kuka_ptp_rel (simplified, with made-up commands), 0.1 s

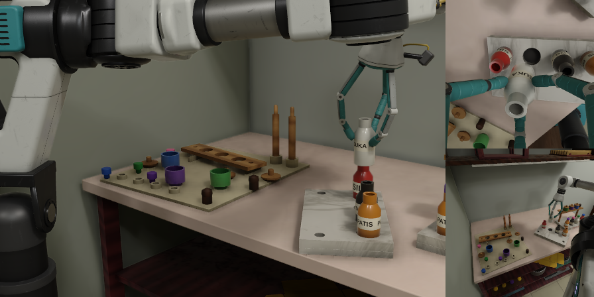R joints 78 116 -77 95 -75 87 11, 273 -619 175, 11 14 -98, -85 52 -2, 36, tips 0 -24 199, 21 12 199, -21 13 199. Torso joints 370. Base. Camera -902 -482 467, 96 12 -26, 12 -99 -3

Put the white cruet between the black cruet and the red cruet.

PTP_REL {A1 -0.14, A2 -0.34, A3 -2.71, A4 -0.38, A5 0.25, A6 -2.52, A7 -2.53}
GRIP(21.4)
